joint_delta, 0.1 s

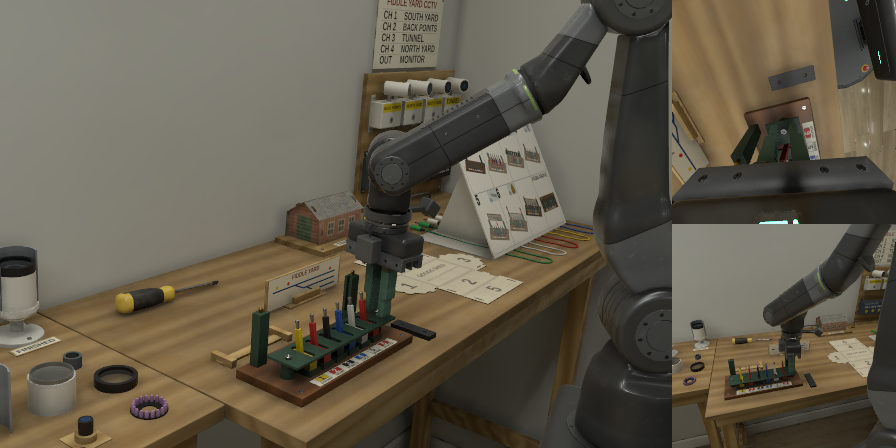R joints -18 21 104 0 55 130, 434 52 54, 0 0 -100, -92 38 0, 15. Torso joints 376. Base. Camera 104 1080 486, 36 -89 -28, -92 -39 8

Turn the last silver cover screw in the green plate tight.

R500501499500500228500 B500500500
